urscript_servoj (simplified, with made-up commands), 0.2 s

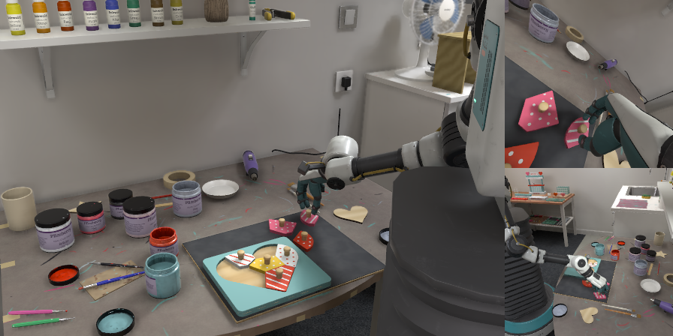R joints -6 40 69 14 -38 51, 354 -605 48, 0 0 -100, 70 -72 0, 27, tips 14 26 125, 24 67 126, 7 68 125, -10 40 66, -21 39 59. Torso joints 349. Base. Camera 179 563 675, 26 -88 -40, -96 -28 -1
servoj([-0.0978, 0.7022, 1.2043, 0.2357, -0.6597, 0.8870])
rq_move(184)
set_thumb([0.014, 0.026, 0.125])
set_index([0.024, 0.067, 0.126])
set_middle([0.007, 0.068, 0.125])
set_ring([-0.010, 0.040, 0.066])
set_little([-0.021, 0.039, 0.059])
set_torso([0.349])
set_base([0.000, 0.000, 0.0000])

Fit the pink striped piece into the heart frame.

servoj([-0.0756, 0.6817, 1.1607, 0.2228, -0.6341, 0.8701])
set_thumb([0.015, 0.026, 0.125])
set_ring([-0.010, 0.040, 0.065])
set_little([-0.021, 0.039, 0.060])
set_base([0.000, 0.000, 0.0002])
